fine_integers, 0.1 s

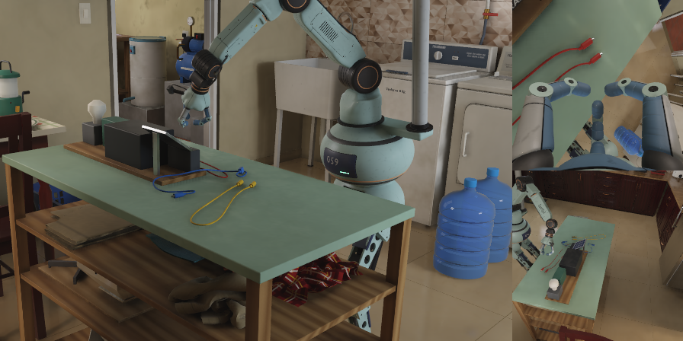R 445 -344 105, -11 -52 -85, -94 -23 26, 24, tips 0 -20 133, 17 10 133, -17 10 132. Base. Camera 1716 1361 565, -65 -70 -28, -74 68 3
44464,-34393,10545,21154,-15387,3112,2356,0,-1995,13252,1703,999,13265,-1697,992,13244,0,0,0

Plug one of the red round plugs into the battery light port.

44531,-34446,10507,21158,-15385,3104,2381,0,-2003,13255,1721,967,13244,-1723,968,13222,679,-2081,202
